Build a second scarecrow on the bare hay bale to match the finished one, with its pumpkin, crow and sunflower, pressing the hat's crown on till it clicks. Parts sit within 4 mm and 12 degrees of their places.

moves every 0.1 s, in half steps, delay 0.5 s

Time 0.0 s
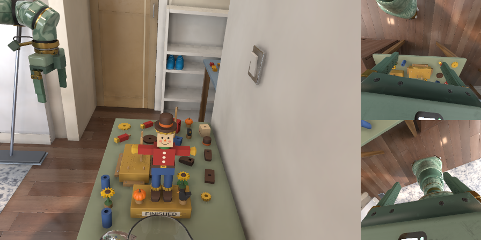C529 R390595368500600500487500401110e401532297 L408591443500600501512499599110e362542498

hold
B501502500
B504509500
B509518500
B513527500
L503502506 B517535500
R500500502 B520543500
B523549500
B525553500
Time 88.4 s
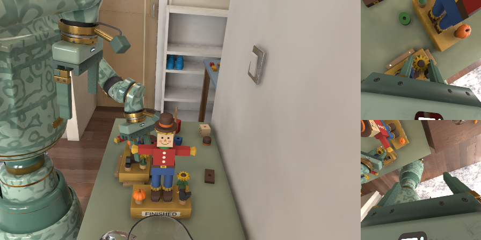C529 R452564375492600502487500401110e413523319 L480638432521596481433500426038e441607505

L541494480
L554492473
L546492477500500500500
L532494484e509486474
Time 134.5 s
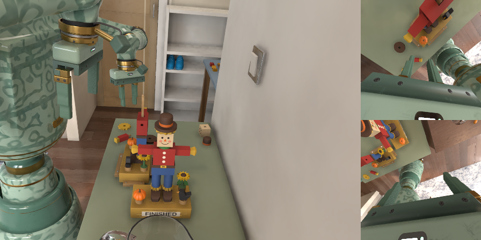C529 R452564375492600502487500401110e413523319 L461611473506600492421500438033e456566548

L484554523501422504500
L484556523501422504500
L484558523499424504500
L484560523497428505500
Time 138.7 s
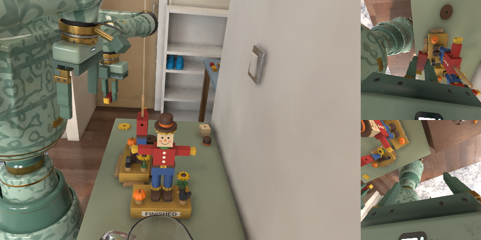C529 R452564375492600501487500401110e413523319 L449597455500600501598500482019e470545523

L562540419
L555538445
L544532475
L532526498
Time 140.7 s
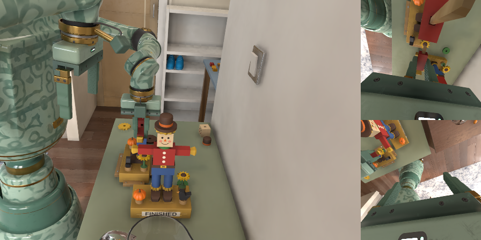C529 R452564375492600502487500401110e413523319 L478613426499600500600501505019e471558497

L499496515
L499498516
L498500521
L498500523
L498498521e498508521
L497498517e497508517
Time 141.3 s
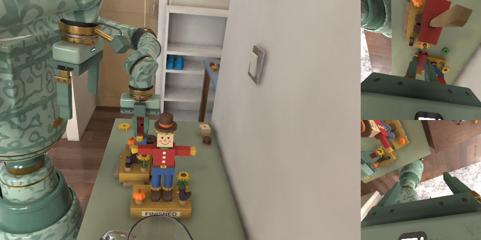C529 R452564375492600502487500401110e413523319 L478613427500600500600500505019e471558498

L498500511e500502510
hold
hold
hold
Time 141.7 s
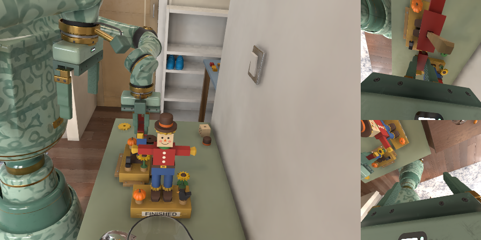C529 R452564375492600502487501401110e413523319 L478613431500600500600500505019e471557503

L498498500500500498511
hold
L500500500
hold
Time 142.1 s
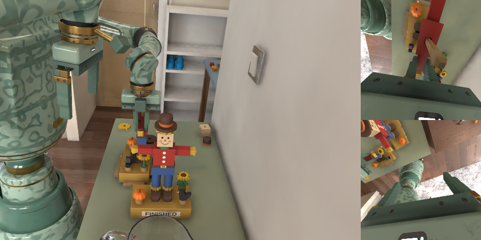C529 R452564375492600502487500401110e413523319 L477613434500600500600500505019e471558505

L498496500
L498484500
L500470500
L506456499
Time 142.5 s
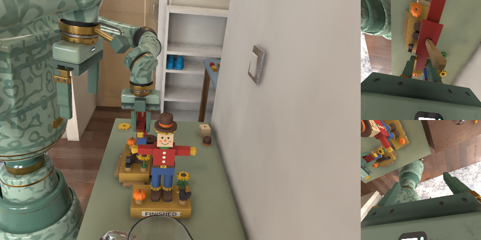C529 R452564375492600502487500401110e413523319 L477613434501600500600499505030e471558505

L512448498498498500503
L528456497
L546472495496498501505
L571486488494498499500
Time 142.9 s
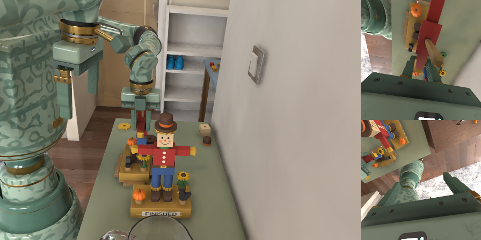C529 R452564375492600502487500401110e413523319 L478611434501600500600499505030e471557505

L593496484490496500506
L595512486487494498500
L587528487487494496506
L571548490487494496500
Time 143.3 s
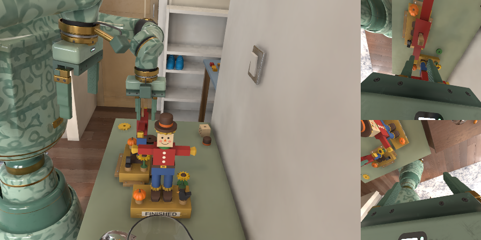C529 R452564375492600502487500401110e413523319 L482601433501600499600499506038e472551505

L555566491487494496506
L537590493485494497500
L522610496483494495500
L510624498483494495500
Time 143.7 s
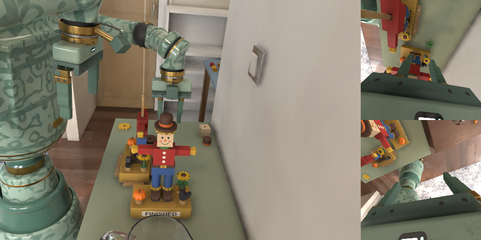C529 R452564375492600501487500401110e413523319 L501602430501600491600500510050e472553501

L504628497485492497500
L501622496489494496500
L501608494491496496500
L500578492
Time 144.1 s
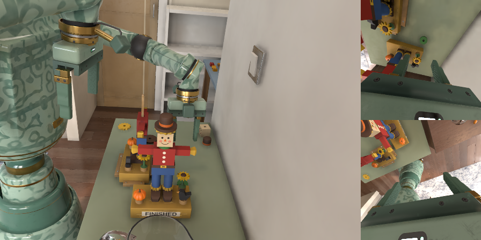C529 R452564375492600502487500401110e413523319 L512619428502598481599501514056e469563497

L500546492
L499520494
hold
hold
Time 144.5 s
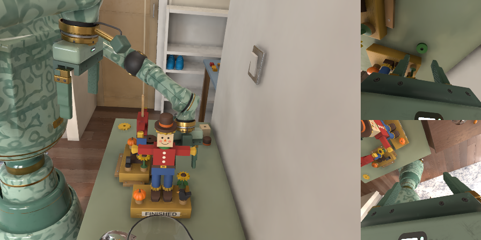C529 R452564375492600502487500401110e413523319 L513648428505596471598500519056e462581495

hold
L502512500
L504524497500502500500
L501522496
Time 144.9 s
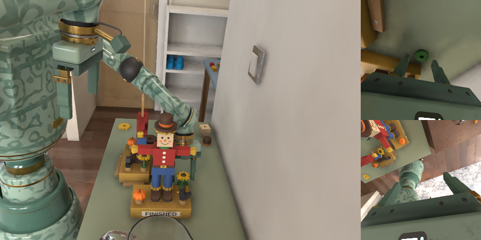C529 R452564375492600502487500401110e413523319 L513655426506595471598500519056e461584492

L499516496502500500475
L500510498
L500504498500500500500
hold
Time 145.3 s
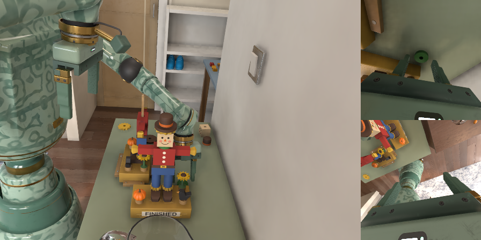C529 R452564375492600502487500401110e413523319 L514657426506595471598500519056e460584491

L498498500
L498488500500500500493
L500470502500500500504
L503438506500504500500
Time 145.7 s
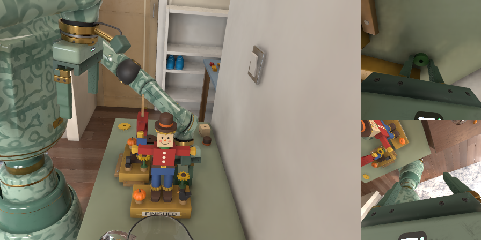C529 R452564375492600501487500401110e413523319 L514660426506596471598500518037e459584486

L508412509500510500500
L513394514500518500500
L514384518500524502500e528444527
L504380520500530502500
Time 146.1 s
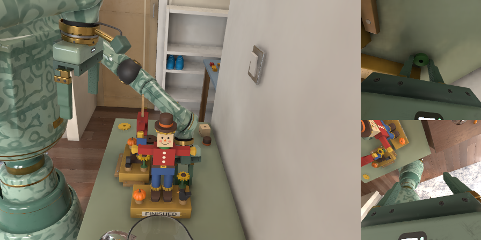C529 R452564375492600502487500401110e413523319 L514658426506596471598500518037e459584487

L490380520500532502500
L469386520500534502500
L453392521500536500500
L437400520500536500500
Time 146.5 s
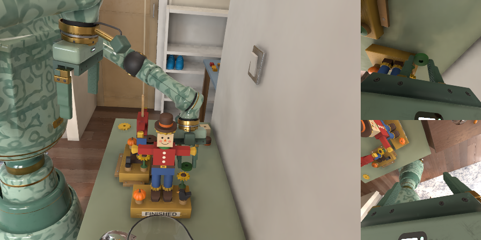C529 R452564375492600502487501401110e413523319 L516638428503596471600499509037e464579495

L423406521500534502500
L412412521503530504500
L408418522503528504500
L417432522500520502500
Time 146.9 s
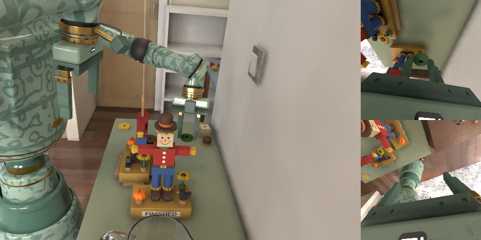C529 R452564375492600502487501401110e413523319 L512613432496596471599499485037e469568502

L429446522500512502500
L448468518
L470488512500504502500
L485498507500502502500
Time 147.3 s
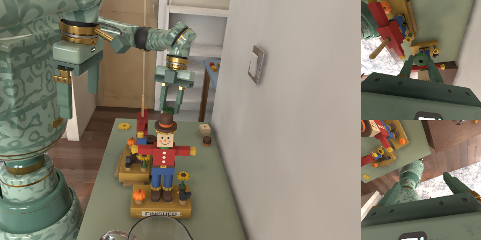C529 R452564375492600502487501401110e413523319 L496593436490596473592499462037e470559513

hold
hold
hold
L490498510
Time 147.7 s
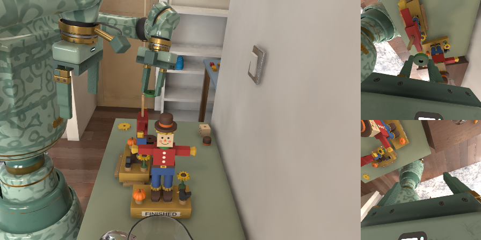C529 R452564375492600502487501401110e413523319 L482583440488596474589499455037e470552520

L480500522
L477502527
L478506523
L486510513
L495516505498500500500
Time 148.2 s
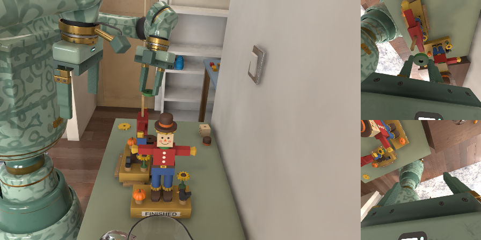C529 R452564375492600502487500401110e413523319 L481583441487596474589500454037e470552521

L498520500
L500524500
L500540500
L498560500
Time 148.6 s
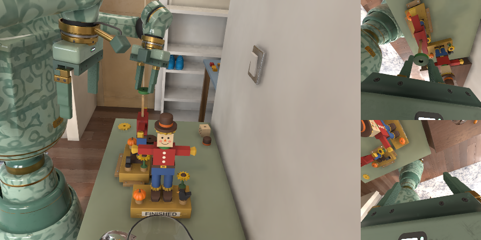C529 R452564376492600502487500401110e413523319 L477584446487596474589499454037e469552527

L498568500
L500562500
L500544500
L498524500
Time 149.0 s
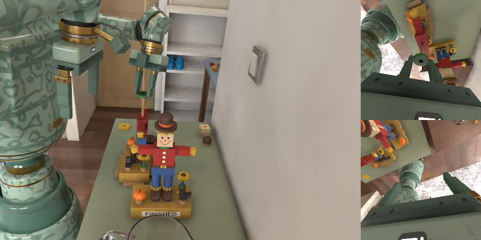C529 R452564375492600502487500401110e413523319 L477589446487595473589499454037e468556528

L498510500
hold
hold
hold
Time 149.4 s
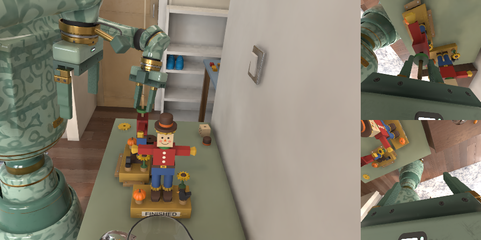C529 R452564375492600502487500401110e413523319 L477602446487595473589499454037e466565529

L500498500500500500511
hold
hold
hold
L500492502
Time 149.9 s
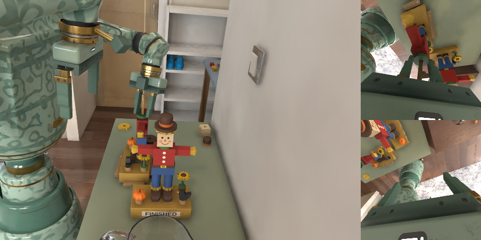C529 R452564375492600502487500401110e413523319 L476606446487595473589499454037e465567529

L501478506
L504466511
L509460517
L514468522502502500500
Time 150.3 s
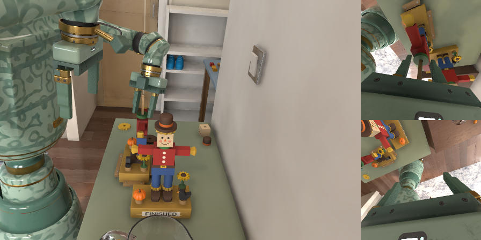C529 R452564375492600502487500401110e413523319 L477606446487595473589499454048e465567529

L519486527504506499500
L519500525
L513506516502504500500
L510508512504504497500
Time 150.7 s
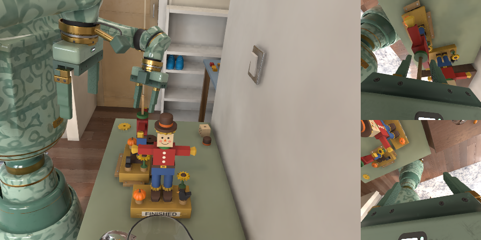C529 R452564375492600502487500401110e413523319 L478599449487595473589499454048e466563531

L513512516504504497500
L524520528506508497503
L537534544511516492500e493518505
L552544559516522489500
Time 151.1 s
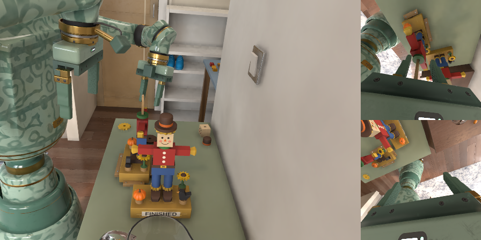C529 R452564375492600502487500401110e413523319 L482598453487596475587500451048e465561533

L562552570520528486500
L564554571519532482505
L560550568519532480500
L549540556517526483500
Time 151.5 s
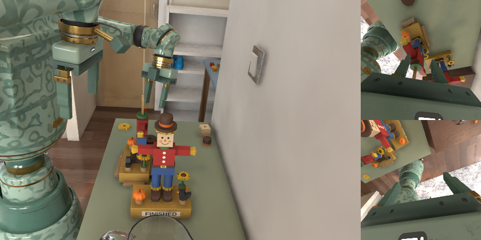C529 R452564375492600502487500401110e413523319 L486602458488597480585500447051e465562534

L536528538512518488500
L521516523506512491500
L510508512503508493500
L513510514503508493503
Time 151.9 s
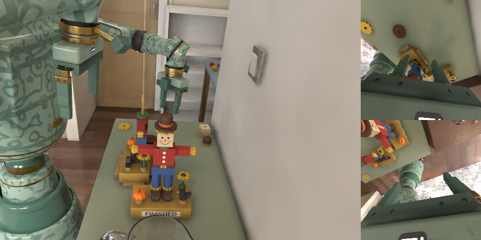C529 R452564375492600502487500401110e413523319 L501615475497600497569500428056e462568536

L521518525506512491500
L536528538510518486500
L552540551511526482500
L560544560512530477500
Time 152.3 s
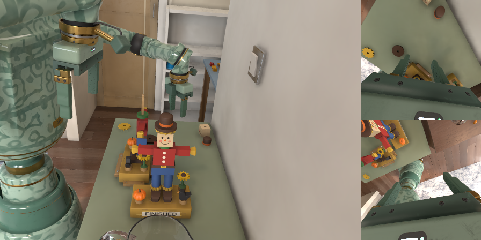C529 R452564375492600502487500401110e413523319 L506619481504600502561500421056e461570536

L560544560510528478500
L550536549506524480500
L533524534506516487500
L518514519502510491500
